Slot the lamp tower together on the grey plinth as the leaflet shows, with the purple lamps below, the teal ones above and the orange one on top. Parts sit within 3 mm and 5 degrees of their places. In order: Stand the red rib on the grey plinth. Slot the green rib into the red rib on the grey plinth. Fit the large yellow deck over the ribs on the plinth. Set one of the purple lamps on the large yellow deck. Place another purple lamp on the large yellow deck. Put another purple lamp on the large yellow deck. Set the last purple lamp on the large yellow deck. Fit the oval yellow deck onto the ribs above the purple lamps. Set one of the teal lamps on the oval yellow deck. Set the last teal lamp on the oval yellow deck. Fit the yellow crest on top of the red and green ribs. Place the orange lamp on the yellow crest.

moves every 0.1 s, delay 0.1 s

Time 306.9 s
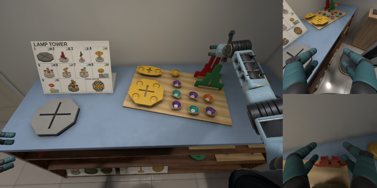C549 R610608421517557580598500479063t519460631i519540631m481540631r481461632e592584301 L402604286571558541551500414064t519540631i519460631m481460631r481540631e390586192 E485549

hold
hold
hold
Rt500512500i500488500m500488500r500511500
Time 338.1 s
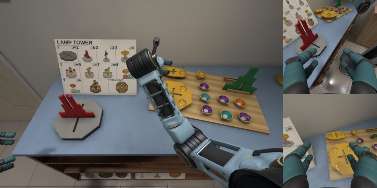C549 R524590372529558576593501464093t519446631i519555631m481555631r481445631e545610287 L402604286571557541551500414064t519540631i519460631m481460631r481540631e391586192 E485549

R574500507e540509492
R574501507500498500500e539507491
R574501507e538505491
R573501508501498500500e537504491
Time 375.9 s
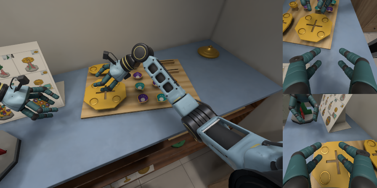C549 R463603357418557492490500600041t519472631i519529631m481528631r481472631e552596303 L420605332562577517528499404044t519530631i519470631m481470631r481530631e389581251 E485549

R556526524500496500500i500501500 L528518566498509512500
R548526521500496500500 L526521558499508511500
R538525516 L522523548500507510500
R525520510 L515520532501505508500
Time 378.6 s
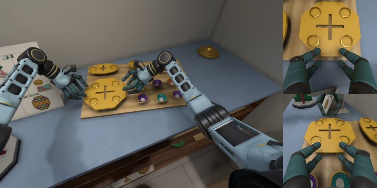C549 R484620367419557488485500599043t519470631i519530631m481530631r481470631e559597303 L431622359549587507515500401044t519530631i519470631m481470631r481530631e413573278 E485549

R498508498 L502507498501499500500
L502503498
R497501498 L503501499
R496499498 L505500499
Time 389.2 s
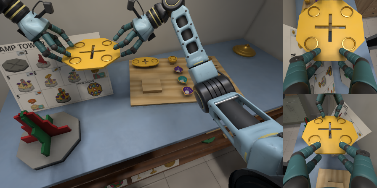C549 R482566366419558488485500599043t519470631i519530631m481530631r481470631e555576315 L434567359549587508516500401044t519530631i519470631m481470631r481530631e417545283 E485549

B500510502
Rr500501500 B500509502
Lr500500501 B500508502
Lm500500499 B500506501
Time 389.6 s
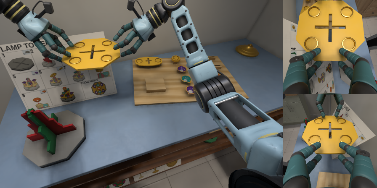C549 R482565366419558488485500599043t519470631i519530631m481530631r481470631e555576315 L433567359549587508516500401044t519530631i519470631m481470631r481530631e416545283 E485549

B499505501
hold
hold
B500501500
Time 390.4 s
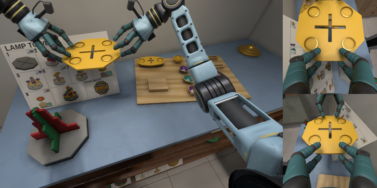C549 R482565366419558488485500599043t519470631i519530631m481530631r481470631e554576315 L433567359549587507515500401044t519530631i519470631m481470631r481530631e416545283 E485549

B500508502
B500509502
B500510502
B500510502
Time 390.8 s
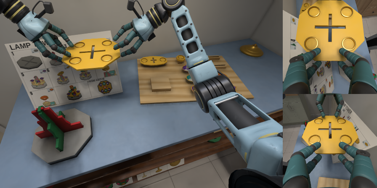C549 R482565366419558488485500599043t519470631i519530631m481530631r481470631e554576315 L433567359549587508516500401044t519530631i519470631m481470631r481530631e416545283 E485549

B500511502
B499511502
B499510502
B500509502
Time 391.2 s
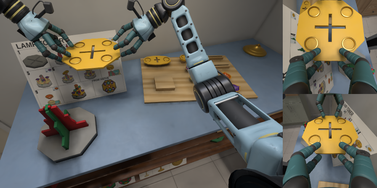C549 R482565366419558488485500599043t519470631i519530631m481530631r481470631e555576315 L434567359549587508516500401044t519530631i519470631m481470631r481530631e416545283 E485549

B500509502
B500508502
B500506502
B500504501
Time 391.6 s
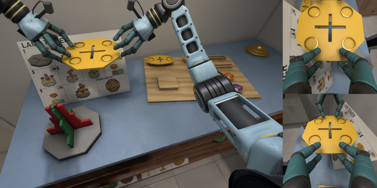C549 R482565366419558488485500599043t519470631i519530631m481530631r481470631e555576315 L433567359549587508516500401044t519530631i519470631m481470631r481530631e417545283 E485549

B500503500
hold
B500501500
Rr500501500 B500502501
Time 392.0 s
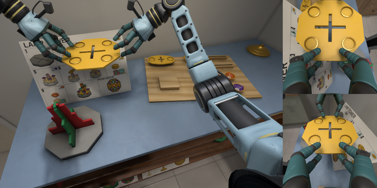C549 R482565366419558488485500599043t519470631i519530631m481530631r481470631e555576315 L433567359549587508516500401044t519530631i519470631m481470631r481530631e416545283 E485549

B500504501
B499506501
B499507502
B500508502
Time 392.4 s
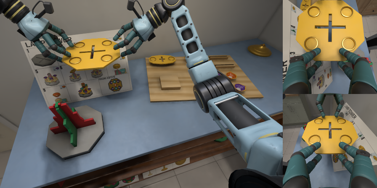C549 R482565366419558488485500599043t519470631i519530631m481530631r481470631e555576315 L433567359549587508516500401044t519530631i519470631m481470631r481530631e416545283 E485549

Lm500501500 B500509502
B500511502
B500511502
B500511502
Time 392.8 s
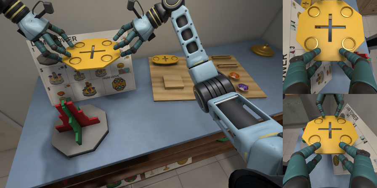C549 R482566366419558488485500599043t519470631i519530631m481530631r481470631e555576315 L433567359549587508516500401044t519530631i519470631m481470631r481530631e416545283 E485549

B499510502
B499510502
B500509502
B500508502
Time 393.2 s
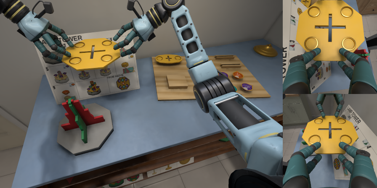C549 R482565366419558488485500599043t519470631i519530631m481530631r481470631e555576315 L433567359549587508516500401044t519530631i519470631m481470631r481530631e417545283 E485549

B500507502
B500505501
B500503501
B500502501
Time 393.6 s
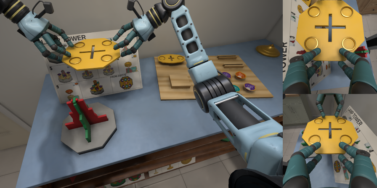C549 R482565366419558488485500599043t519470631i519530631m481530631r481470631e555576315 L434567359549587508516500401044t519530631i519470631m481470631r481530631e417545283 E485549

hold
Rm500499500
hold
Lr500500499
hold
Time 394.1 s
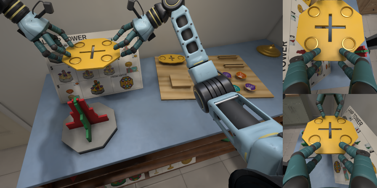C549 R482565366419558488485500599043t519470631i519530631m481530631r481470631e555576315 L433567359549587508516500401044t519530631i519470631m481470631r481530631e416545283 E485549

Lm500500499
Lm500500499
Lm500499500
Lm500500501r500499501
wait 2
R497500494 L502500494
R495501488 L501501488
R493504479500498501500 L499504477500499499500
R490506470500497501500 L496506466501498499500e460535478
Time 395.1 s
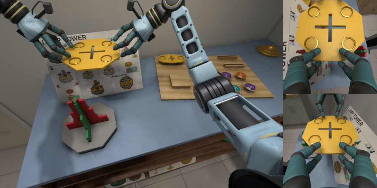C549 R481566365419558488485500599043t519470631i519530631m481530631r481470631e555578314 L433567357549587508516500401044t519530631i519470631m481470631r481530631e412549281 E485549

R487509460500496501500 L493509455501497500500e450535465
R485510453500496501500m500498500 L492511447500497499500e448529457
R485511449500496501500 L492513442499497499500
R485512448499495501500 L492513440498497499500
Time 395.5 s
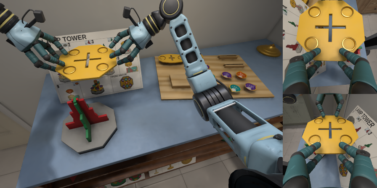C549 R478569353420558486482499598043t519470631i519530631m481530631r481470631e556586310 L430570344548587511520502402044t519530631i519470631m481470631r481530631e395559269 E485549

R485512449499495501500 L492513441499496499500
R485512449499495501500 L492513443499496499500
R486513453499496501500r500501501 L493514447499497499500r500501501
R488514458499496501500 L495514453499498499500
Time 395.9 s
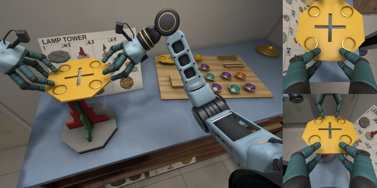C549 R475572339420558482478499598043t519470631i519530631m481530631r481470631e556592307 L427574329548587513524502403044t519530631i519470631m481469631r481529631e386565257 E485549

R491514468 L497514465
R493514478 L500513476499499499500
R496511487 L502511487m500501499
R497509493500499500500 L503508494
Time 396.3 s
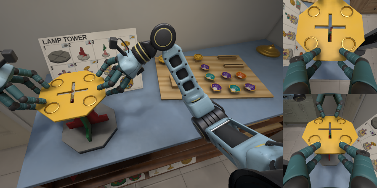C549 R472577329421558480475500597043t519470631i519530631m481529631r481469631e557598303 L424578316548587514526501403044t519530631i519470631m481469631r481529631e380567244 E485549

Lr500502500
Rr500502500
Rm500500501 Lm500501500
Rm500500501 L504500499
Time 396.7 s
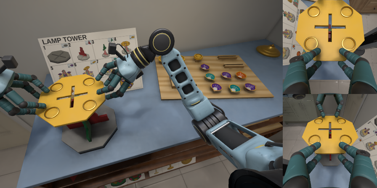C549 R471579327421558479474500596043t519470631i519530631m481529631r481469631e557599302 L424580315548587513526500403044t519530631i519470631m481470630r481530631e380568242 E485549

Rm500500501
Rm500500499
R499501498m500500499 L504500500
R499502499 L504502500m500501501
R499504500 L504504501
R499505500r500502500 L505506501
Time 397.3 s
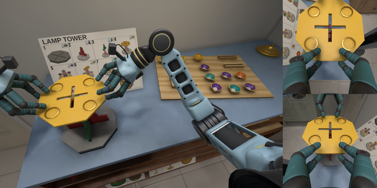C549 R471579327422558479473500596043t519470631i519530631m481530631r481470631e557599302 L424581315548587513526500404044t519530631i519470631m481470631r481530631e380568242 E485549

R499506500m500500501 L505507500501500499500
R499507499 L504507500
R499507499 L504507500
R498507498 L504507500
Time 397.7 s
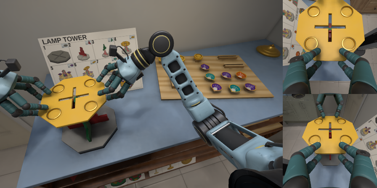C549 R472581328422558479473500596043t519470631i519530631m481530631r481470631e558599301 L424583315548587514527501404044t519530631i519470631m481470631r481530631e380569241 E485549

R498507498 L504507500
R498507498 L504507499m500500499
R498506498 L504506499m500500499
R498505498 L504504499m500499500
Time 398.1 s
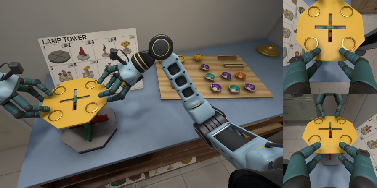C549 R472584328422558479474500596043t519470631i519530631m481530631r481470631e559600300 L424585315548586514527501404044t519530631i519470631m481470631r481530631e380569240 E485549

L504503500m500500501
Lr500501500
hold
R498500498
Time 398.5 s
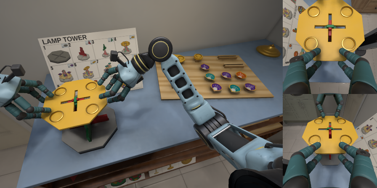C549 R472585328422558479474500597043t519470631i519530631m481530631r481470631e559601299 L424587315548587514527501404044t519530631i519470631m481470631r481530631e380570240 E485549

L504499499
hold
R498501498 L504500499
R499506498 L504505499m500501500
R499512498 L504512499
R499520498 L504520499
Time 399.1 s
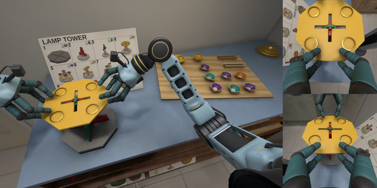C549 R472586328422558479474500596043t519470631i519530631m481530631r481470631e559602298 L424588315548586514527501404044t519530631i519470631m481470631r481530631e380570239 E485549

R498526498500500501500r500501500 L504526499
R498530498501500501500 L504530500
R498532498 L504532500
R498533498 L504532499m500500499
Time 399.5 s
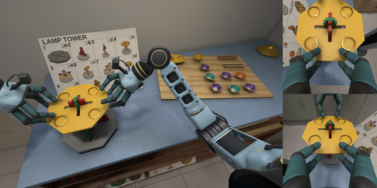C549 R472594328421558479474499596043t519470631i519530631m481530631r481470631e562605295 L424596315548586514527501404044t519530631i519470631m481470631r481530631e380573237 E485549

R499533497 L504532499r500501501
R498533497 L504532499501500500500
R499532497 L504531499e501505495
R498529498 L504528499
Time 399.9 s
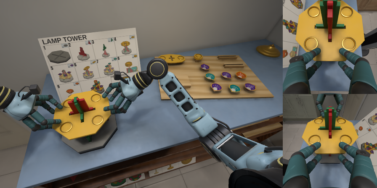C549 R472605328421558479474499596043t519470631i519530631m481530631r481470631e564608290 L424607315548586514527501404044t519530631i519470631m481470630r481530631e380575234 E485549

R498525498500500501500 L504524499m500500501
R498518498 L503518500
R498512498 L504512500
R498506498
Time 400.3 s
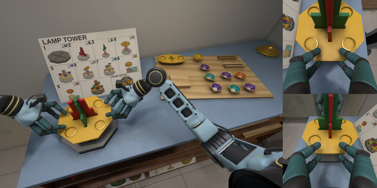C549 R472613328421558479474498596043t519470631i519530631m481530631r481470631e565610288 L424614315548586514527501404044t519530631i519470631m481470631r481530631e380576233 E485549

hold
hold
hold
R499501498 L504500500
R499501497 L504501500501501500500
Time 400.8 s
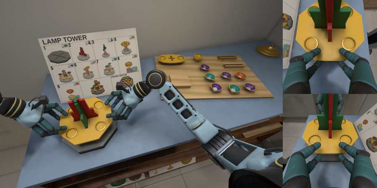C549 R472614328421558480474498596043t519470631i519530631m481530631r481470631e565610288 L424616315548587515527501404044t519530631i519470631m481470631r481530631e380576233 E485549

R499502497
R499502497500501501500 L503501500r500500499
R501501498 L501501499
R503501499 L499501498m500499500
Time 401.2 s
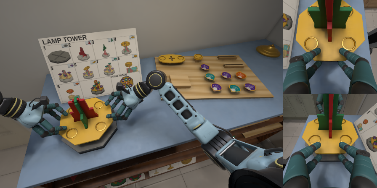C549 R472614328421558480474498597043t519470631i519530631m481530631r481470631e565610287 L424616315548587515526502404044t519530631i519470631m481470631r481530631e380576233 E485549

R507501501r500500501 L495500497
R511500502 L491499496r500500501
R512500502r500499500 L490499496
R510499501 L492499496
